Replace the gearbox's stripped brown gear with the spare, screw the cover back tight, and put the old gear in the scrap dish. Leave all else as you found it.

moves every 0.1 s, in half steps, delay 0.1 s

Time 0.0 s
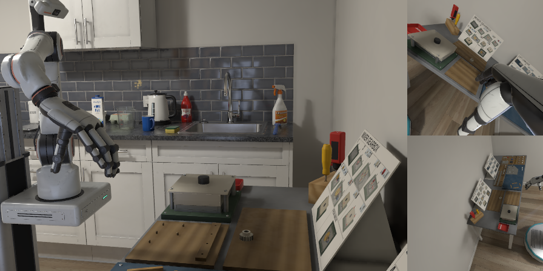C510 R419560513500600500599500483136t521485675i530648677m506649678r482650673l460647646e363478613

hold
B501503498
B502509493
B505518486
B507527479
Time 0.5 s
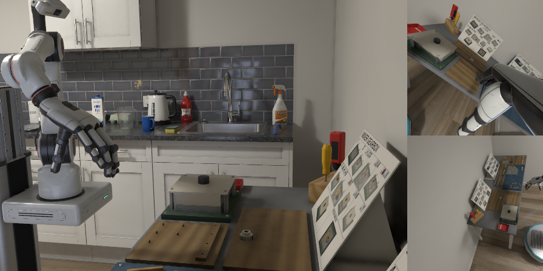C510 R419560514500600500598500481136t521485675i530648677m506649678r482650673l460647646e364478614

R502498504 B510536472
B512544466
B514550461
B516556457
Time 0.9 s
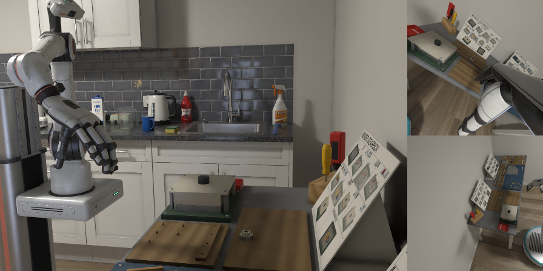C510 R417560524500600501596500473136t521485675i530648677m506649678r482650673l460647646e370478627

B517560454
B518563450
B519566448
B520566448
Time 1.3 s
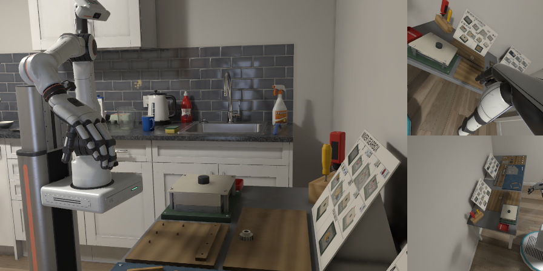C510 R415560539500600500591500459136t521484675i530648677m506649678r482650673l460647646e384478647

B520566448
B519564450
B517561452
B516557455
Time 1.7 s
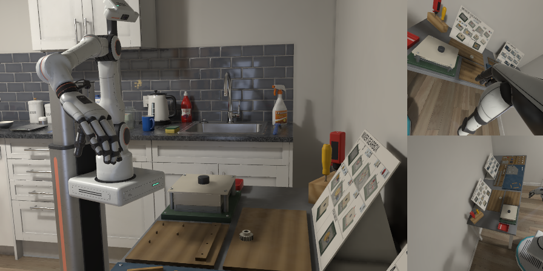C510 R416560556500600500584500445136t521484675i530648677m506649678r482650673l460647646e402478668

B515551460
B513546464
B511539470
B508530477
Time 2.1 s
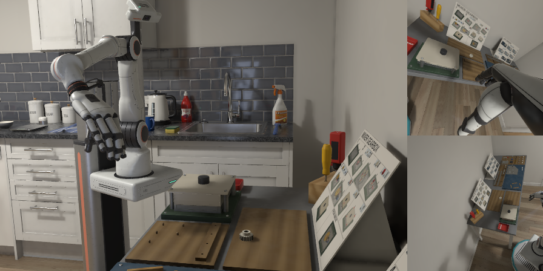C510 R419560569500600500577500436136t521484675i530648677m506649678r482650673l460647646e418478682

B506521483
B503512490
hold
hold
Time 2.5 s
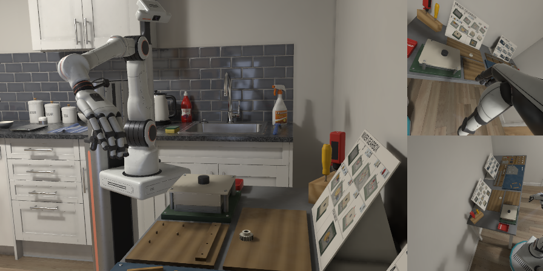C510 R420560573500600500574500433136t521484675i530648677m506649678r482650673l460647646e426478687

hold
hold
hold
R500496500
R500486500e500488500
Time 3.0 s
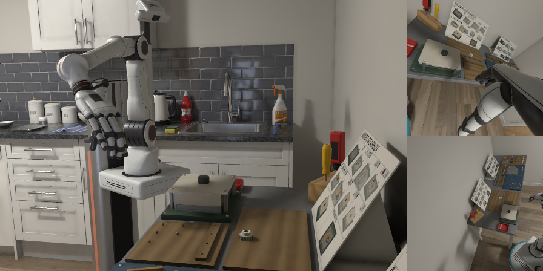C510 R420560573500600500574500433136t521484675i530648677m506649678r482650673l460647646e426478687

R500472502e500470500
R502458502e500458502
R502448502e500456502
R500444500e500456502
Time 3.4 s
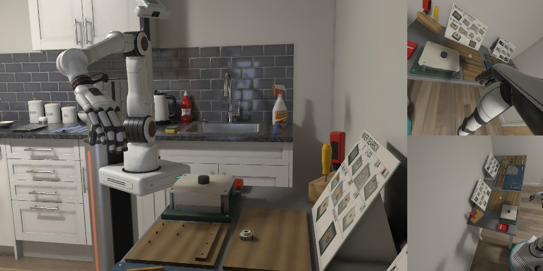C510 R420554573500600500574500433136t521484675i530648677m506649678r482650673l460647646e426472687

R500450500e500458500
R500460500e500460500
R502464500e500460500
R502462500e500458500
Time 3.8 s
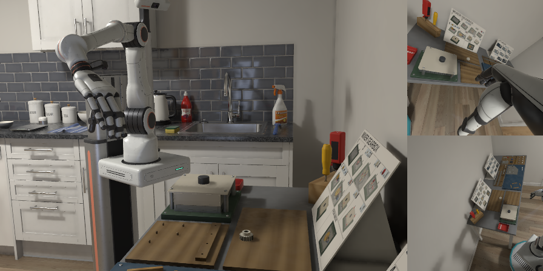C510 R420544573500600500574500433136t521484675i530648677m506649678r482650673l460647646e426463688

R500462502e500458500
R500472502e500462498
hold
hold
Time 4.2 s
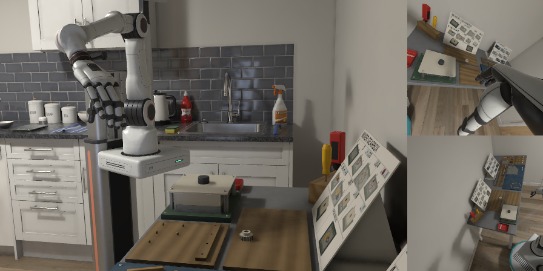C510 R420536573500600500574500433136t521484675i530648677m506649678r482650673l460647646e426455687

hold
hold
hold
R528500505t500503501i500497501m500497500r500497500l500498501
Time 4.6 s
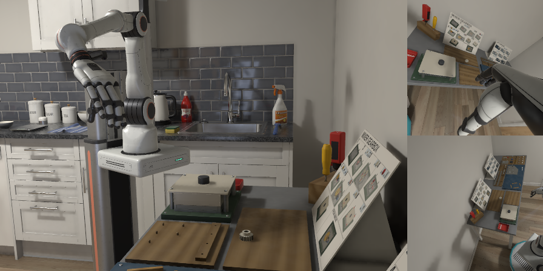C510 R420536573500600500574500433136t521484675i530648677m506649678r482650673l460647646e426454687

R559502511498500498500t500508501i500492501m500491500r500491500l500494503
R587504516496500498500t500512501i500489501m500488500r500488500l500492504
R602504519496500498500t500505501i500497500m500498500r500494500l500496502
R610504520496500496500t500517502i500491501m500495500r500496500l500496502
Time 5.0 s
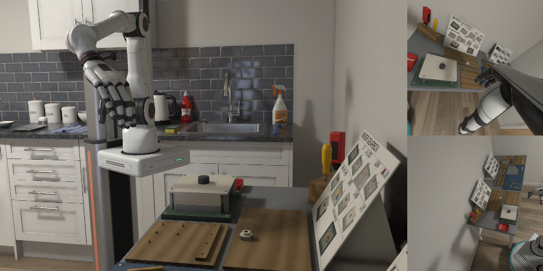C510 R431537575501600500574499432126t521493677i530640678m506641678r482641673l460641649e428454692

R609504518494500495500t500502500i500498500m500497500l500503499
R609506518494498495500t500513501i500494501m500495500l500499501
R610506520495498493500t500493498i500503499m500499500l500503499
R610504520t500495499i500501499l501497501
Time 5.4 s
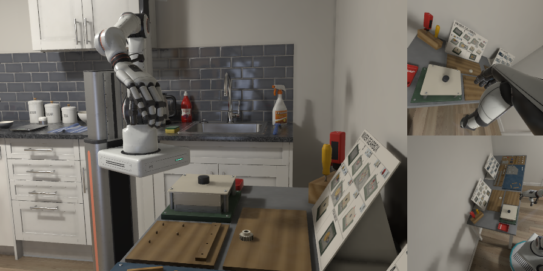C510 R455538578502600497574497433112t521502678i530635679m506636678r482637673l460641649e427455700

R608504520497500494500i500502499
R609506518495500493500
R609506518495500493500l499503499
R609504518495500493500
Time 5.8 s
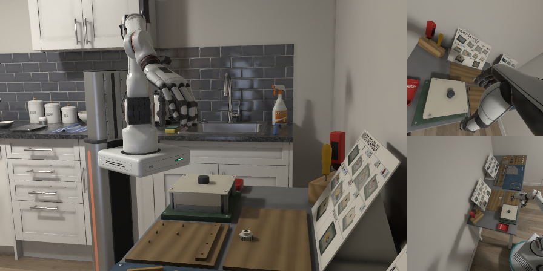C510 R479540582505600495574493433117t521497677i530636678m506636678r482637673l462633652e424455702

R609504518495500491500
R609504518
R609506518497498494500
R609504518495498493500
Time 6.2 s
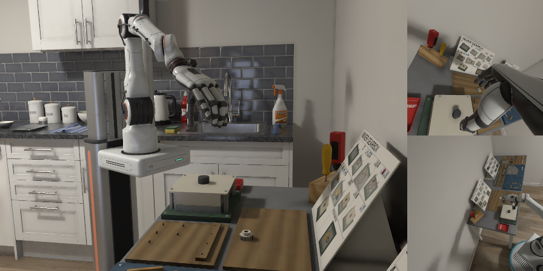C510 R503541586507599493573490433117t521497677i530636678m506636678r482637673l461638651e423454698

R608506520495500493500
R611504518495500493500
R611506518497498494500
R611504518497498494500
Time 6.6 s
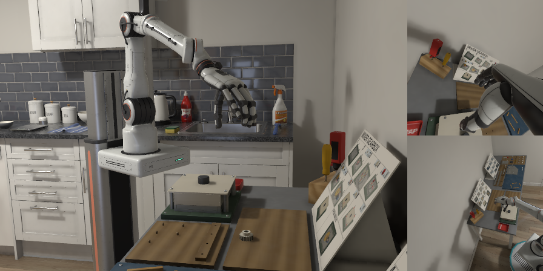C510 R527543590510599490573486433117t521497677i530636678m506636678r482637673l461638651e427454690

R611504518495500491500
R610504520495500491500
R610506520
R609506518497498494500
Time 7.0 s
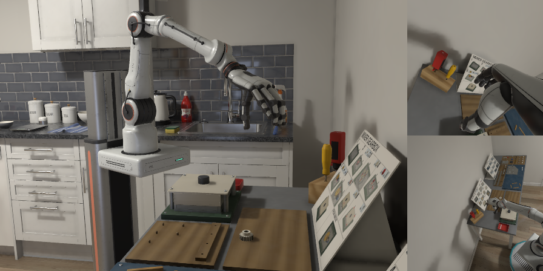C510 R551544594513598487573482434117t521497677i530636678m506636678r482637673l461638651e437455682

R609506516495498493500
R609504516495500493500
R609504518495500493500
R609504518495500493500
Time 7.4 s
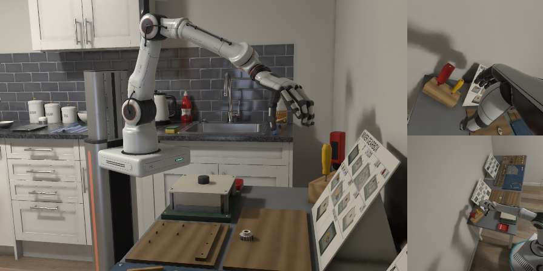C510 R575546598516598485573479435117t521497677i530636678m506636678r482637673l461638651e452459675

R609504516495500493500
R607504516495500493500
R601504515
R581500511497498494500
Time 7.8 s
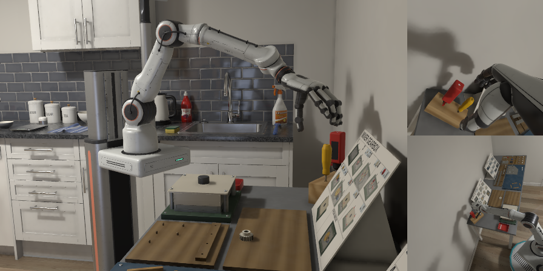C510 R599547602518597483572475435117t521497677i530636678m506636678r482637673l461638651e468466671

R558500506497498494500
R528498503
hold
hold
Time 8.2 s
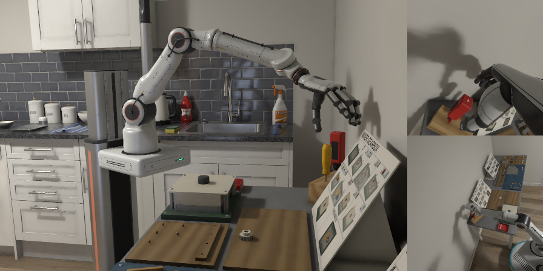C510 R613548605520596482572473436117t521497677i530636678m506636678r482637673l461638651e477472670

hold
R498498498
hold
hold
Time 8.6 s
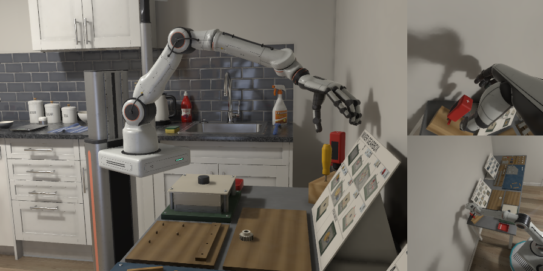C510 R613548604521596481572472436117t521497677i530636678m506636678r482637673l461638651e477472670

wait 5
R494496499
hold
R494496497
R496496500
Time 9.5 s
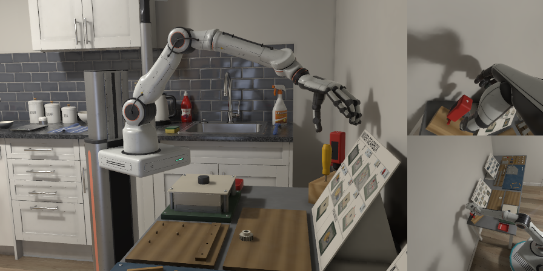C510 R612548604521596481572472436117t521497677i530636678m506636678r482637673l461638651e477472670

hold
hold
hold
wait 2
R498518500495500493500
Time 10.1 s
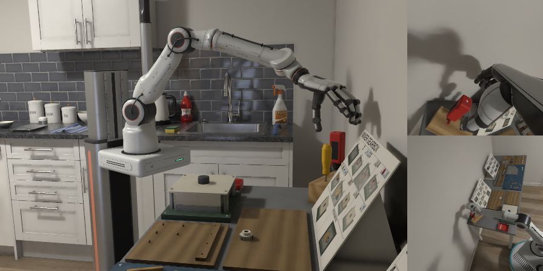C510 R612547604521596481572472436117t521497677i530636678m506636678r482637673l461638651e477472670

R498538500489498489500
R498544504489498489500
R498534504491498489500
R498532504493498491500
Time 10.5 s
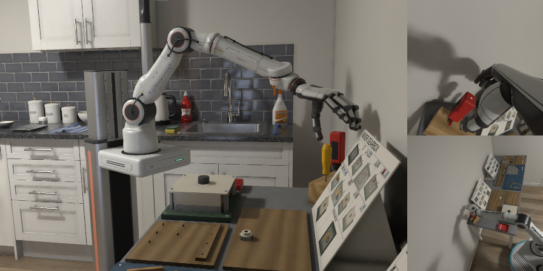C510 R613555604528593475570463439117t521497677i530636678m506636678r482637673l461638651e477472670

R498532504493498491500
R498532504493498491500
R500538502493498491500
R502542500493498491500
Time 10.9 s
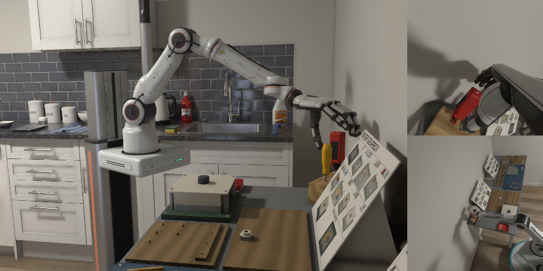C510 R614562605534589471568455443117t521497677i530636678m506636678r482637673l461638651e478472670

R504544498495498491500
R507540495497498494500
R509534489
R514520483
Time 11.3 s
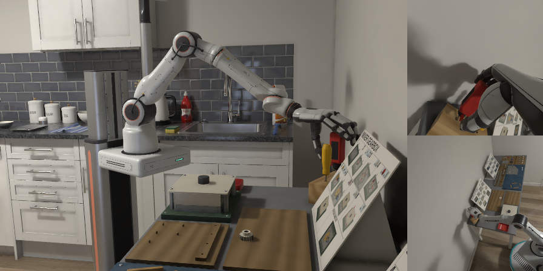C510 R616571604539587468567450445117t521497677i530636678m506636678r482637673l461638651e482476669

R516508484500500500500
R516504484
R514502485
R507502491
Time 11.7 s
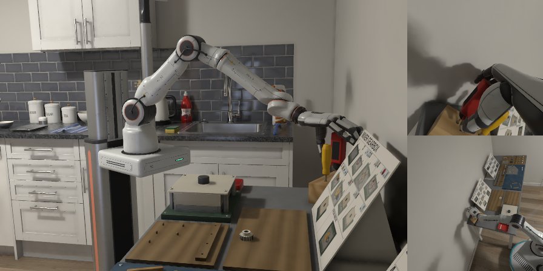C510 R620574600538587469567450445119t521496677i530636678m506636678r482637673l461638651e486480667

R498496500
R489494505
R487492511t500503500
R485488512t500502500
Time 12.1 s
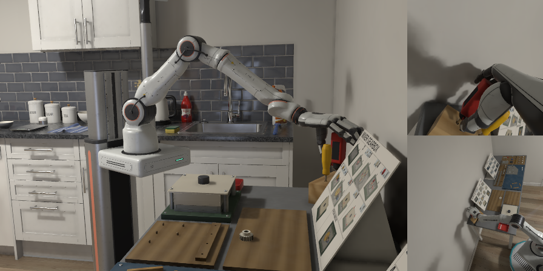C510 R619574601539587468567450445118t521496677i530636678m506636678r482637673l461638651e486481666

R485490510t500501500
R489492505t500499500
hold
hold
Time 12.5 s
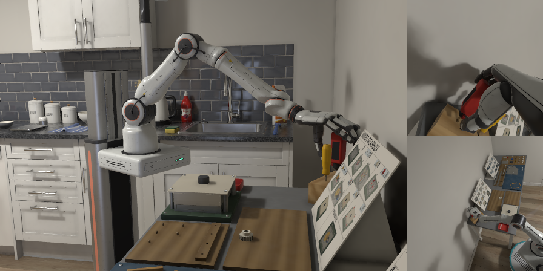C510 R617572602539586468567450445118t521497677i530636678m506636678r482637673l461638651e484478668

R494494503502500502500t500502500i500498500m500498500r500498500l500499501
R489490507504500504500t500506500i500495500m500495500r500495500l500496502
R491490505507500509500i500495500r500495500l500497501
R496496502511500511500t500505500i500495500m500495500r500495500l500499500
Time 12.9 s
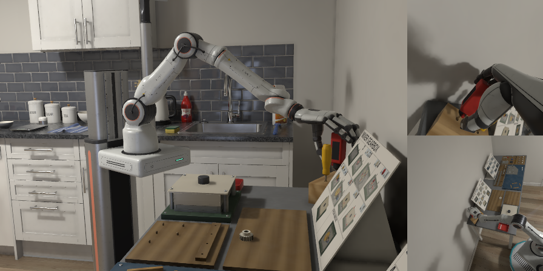C510 R616572603537588470568453445111t522501677i530633678m506633678r482634673l461635652e483477668

R498496500511500511500t500505500i500495500m500495500r500495500l500499501
R498496500509500511500t500505500i500495500m500495500r500495500l500494502
R498496500509500511500t500505500i500495500m500495500r500495500l500489503
R496498500509500511500t500505500i500495500m500495500r500495500l500488502
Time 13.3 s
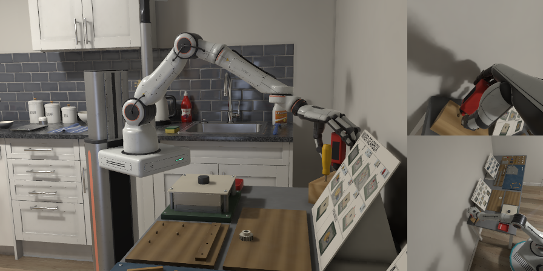C510 R616572604528593477572463441099t522507677i530626678m506627678r482628673l461630653e483478668

R496498500509500511500t500505500i500495500m500495500r500495500l500492501
R498498500511500511500t500505500i500495500m500495500r500495500l500494500
R498500500511498513500t500504500i500495500m500495500r500495500l500494500
R498500500512498515500t500504500i500495500m500495500r500495500l500495500
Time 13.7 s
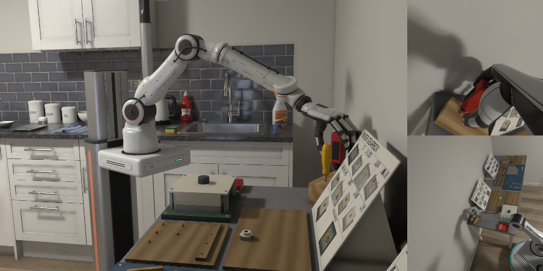C510 R615572604520597484575474439086t522513677i530620678m506621678r482621673l461618655e484479666

R498500500514500518500t500505500i500495500m500495500r500495500l500494500
R498500500516500518500t500505500i500495500m500495500r500495500l500494500
R498502500514500518500t500505500i500495500m500495500r500495500l500494500
R498500500513498513500t500504500i500495500m500495500r500495500l500494500
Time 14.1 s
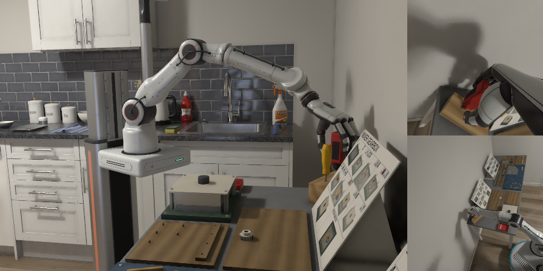C510 R615573604506600494577491437075t522518676i530614678m506614678r483615673l461610655e488484664

R498500500509498509500t500504500i500495500m500495500r500495500l500494500
R498498498506500505500t500504500i500495500m500495500r500495500l500494500
Rt500504500i500495500m500495500r500495500l500494500
R496498500t500504500i500495500m500495500r500495500l501494500
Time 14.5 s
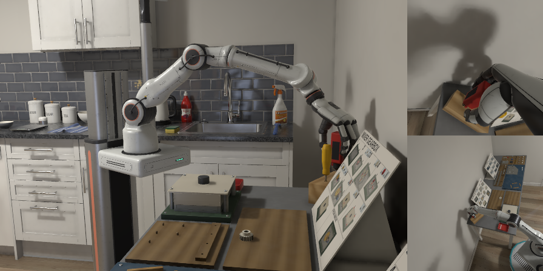C510 R615574605500600500578500437063t522523677i530607678m506608678r483609673l460603655e491489661

Rt500504500i500495500m500495500r500495500l501495500
Rt500504500i500495500m500495500r500495500l500495500
Rt500505500i500495500m500495500r500495500l500495500
Rt500505500i500495500m500495500r500495500l500495500
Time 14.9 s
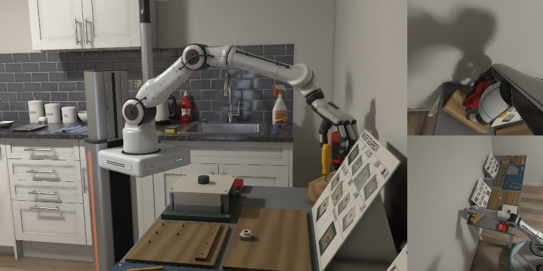C510 R614574605500600500578500437052t522528677i529601678m506601678r483602673l461596655e491489661

Rt500505500i500495500m500495500r500495500l500495500
Rt500505500i500495500m500495500r500495500l500495500
Rt500505500i500495500m500495500r500495500l500495500
Rt500505500i500495500m500495500r500495500l500495500
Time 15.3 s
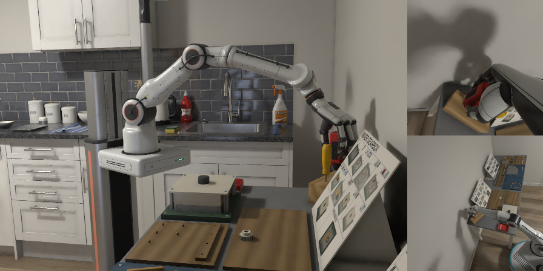C510 R614574605500600500578500437040t522533677i529595678m506595678r483596673l461589655e491489661

Rt500502500i500498500m500499500r500494500l500501500
Rt501518496i500491497m500496498l500505500
Rt502533490i500484494m500492496
Rt504541486i499479493m500489496
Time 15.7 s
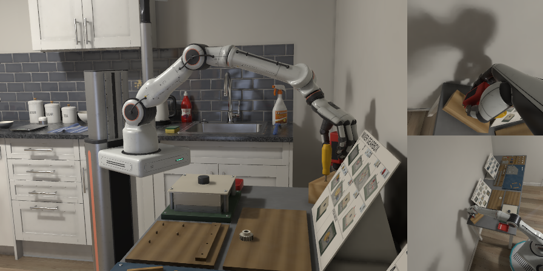C510 R614574605500600500578500437037t522536677i530594678m506594678r483589673l461590655e491489661

Rm500489496
Ri499476493m500487496r500499500l500499500
hold
hold
hold
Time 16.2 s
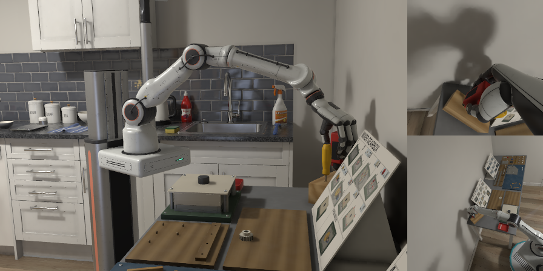C510 R615574605500600500578500437035t522538676i530595678m505594678r483588673l461591655e491489661

R496476500
R498450500
R498422500
R494408501
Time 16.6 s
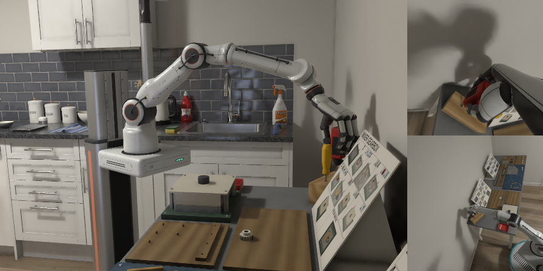C510 R615568604500600500578500437035t522538676i530595678m505595678r483588673l461591655e491488662

R480404500500496500500
R458412497500494502500
R428444492500490500500
R404478491500486500500
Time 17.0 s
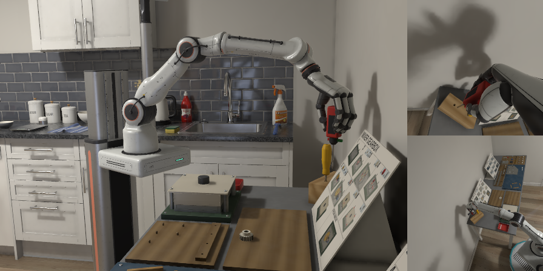C510 R609549604500600499580499439035t522538676i530595678m505595678r483588673l461591655e486482663

R388496490502484500500
R386496491502484502500
R384496491502484502500
R388496492502484502500
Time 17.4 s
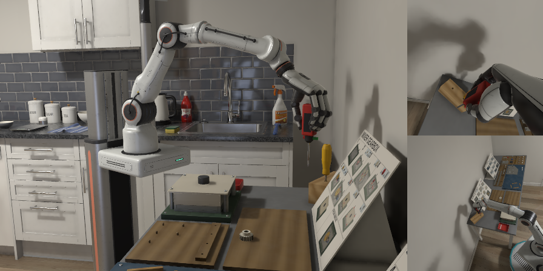C510 R586548602500600499586499450035t522538676i530595678m505595678r483588673l461591655e468468666

R388498490502486502500t503537487m501486494
R386498489502486502500
R386496489502484502500
R388496492502484502500
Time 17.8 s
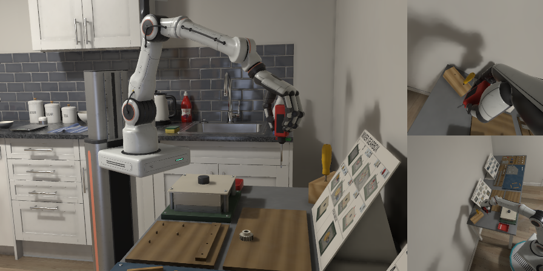C510 R562548599501600499592499460035t522538676i530595678m506594678r483588673l461591655e451460671

R388498492502484502500
R388498492502484504500
R390496490502484504500
R394498490502484502500
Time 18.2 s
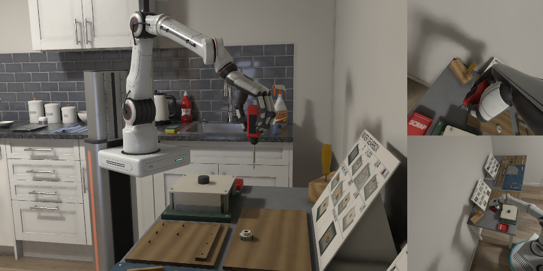C510 R538548597500600498596499471035t522538676i530595678m506594678r483588673l461591655e439456677

R416502493502488502500
R440506495504492504500
R470504499
hold
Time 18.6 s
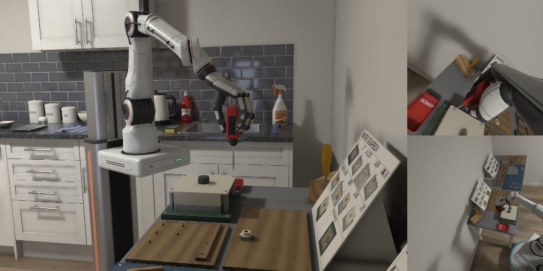C510 R522549596500600499598499479035t522538676i530595678m506594678r483588673l461591655e433455681

R498498502
hold
hold
hold
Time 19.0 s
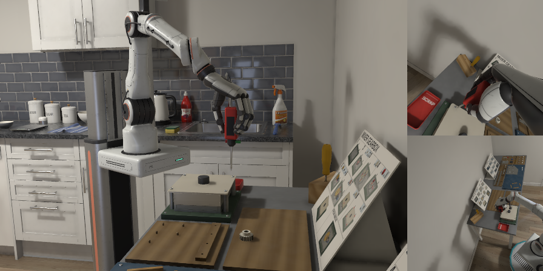C510 R521549596499600500598501479035t522538676i530595678m506594678r483588673l461591655e433455680

hold
R500498502
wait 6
R504498504
R509498507
R507506507
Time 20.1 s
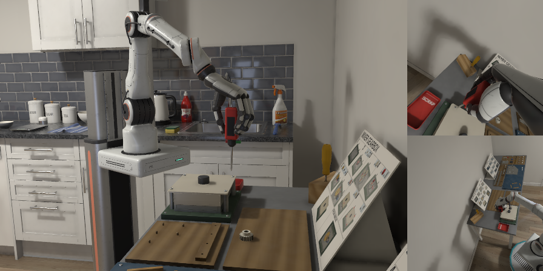C510 R522549596499600500598501479035t522538676i530595678m506594678r483588673l461591655e433455680

R502512502
R498516502
R498516500
R498514500
